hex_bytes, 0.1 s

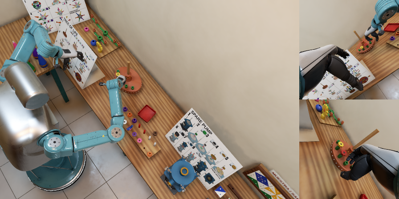R -59 1409 799, 0 100 1, 39 -1 92, 41, tips 15 19 125, 21 74 125, 4 74 125. L -327 1211 823, 0 100 0, -79 0 -62, 96, tips 15 12 123, 21 -106 124, 4 -106 125. Base. Camera 1532, 9 89 45, 100 -10 0

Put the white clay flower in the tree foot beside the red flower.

764713807800801818947800800800800800800800800800800800800800800800000800800800800800800800800800800800800
